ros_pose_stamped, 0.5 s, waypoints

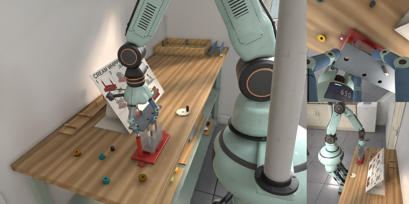R 346 63 967, -1 0 -100, 3 -100 0, 66, tips 0 -46 146, 33 18 146, -35 19 146. Base. Camera 4 651 1421, 38 -79 -49, -91 -40 -7
pose: {position: {x: 0.3459, y: 0.0632, z: 0.9672}, orientation: {x: 1.000, y: 0.014, z: -0.003, w: 0.002}}
gripper: {position: 0.0663}
thumb: {thumb_x: 0.0000, thumb_y: -0.0457, thumb_z: 0.1460}
index: {index_x: 0.0335, index_y: 0.0181, index_z: 0.1464}
middle: {middle_x: -0.0345, middle_y: 0.0194, middle_z: 0.1462}
base: {forward: 0.0000, left: 0.0000, turn_left: 0.000}

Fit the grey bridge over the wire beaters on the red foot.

pose: {position: {x: 0.3453, y: 0.0695, z: 0.9572}, orientation: {x: 1.000, y: 0.018, z: -0.002, w: 0.003}}
gripper: {position: 0.0517}
thumb: {thumb_x: 0.0010, thumb_y: -0.0377, thumb_z: 0.1450}
index: {index_x: 0.0095, index_y: 0.0133, index_z: 0.1384}
middle: {middle_x: -0.0105, middle_y: 0.0134, middle_z: 0.1392}
base: {forward: -0.0001, left: 0.0003, turn_left: 0.000}
